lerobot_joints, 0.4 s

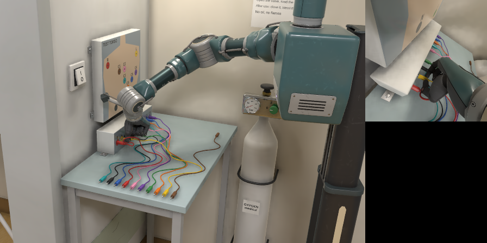R joints 74 40 -104 81 -125 90 -26, 569 -290 36, 17 1 -98, -18 -98 -4, 0, tips 17 35 106, 19 56 108, 6 45 63, -10 43 56, -22 42 51. Torso joints 751. Base. Camera 222 1074 656, 11 -93 -36, -99 -13 4
{"j1.pos": 74.2, "j2.pos": 40.4, "j3.pos": -104.2, "j4.pos": 81.3, "j5.pos": -125.4, "j6.pos": 89.9, "j7.pos": -25.7, "grip.pos": 0, "thumb_x.pos": 17.3, "thumb_y.pos": 35.4, "thumb_z.pos": 105.8, "index_x.pos": 18.8, "index_y.pos": 55.5, "index_z.pos": 108.1, "middle_x.pos": 6.4, "middle_y.pos": 44.7, "middle_z.pos": 62.6, "ring_x.pos": -10.1, "ring_y.pos": 43.0, "ring_z.pos": 55.9, "little_x.pos": -21.9, "little_y.pos": 41.9, "little_z.pos": 50.6, "t1.pos": 750.7, "forward.pos": 0.0, "left.pos": 0.0, "turn_left.pos": 0.0}

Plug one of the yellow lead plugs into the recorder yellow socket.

{"j1.pos": 73.2, "j2.pos": 40.3, "j3.pos": -105.1, "j4.pos": 82.9, "j5.pos": -130.2, "j6.pos": 89.2, "j7.pos": -19.2, "grip.pos": 0, "thumb_x.pos": 19.8, "thumb_y.pos": 50.2, "thumb_z.pos": 96.9, "index_x.pos": 21.8, "index_y.pos": 40.4, "index_z.pos": 97.9, "middle_x.pos": 6.4, "middle_y.pos": 44.8, "middle_z.pos": 62.5, "ring_x.pos": -10.2, "ring_y.pos": 43.2, "ring_z.pos": 55.8, "little_x.pos": -21.5, "little_y.pos": 41.9, "little_z.pos": 50.5, "t1.pos": 750.6, "forward.pos": 0.1, "left.pos": 0.0, "turn_left.pos": 0.0}
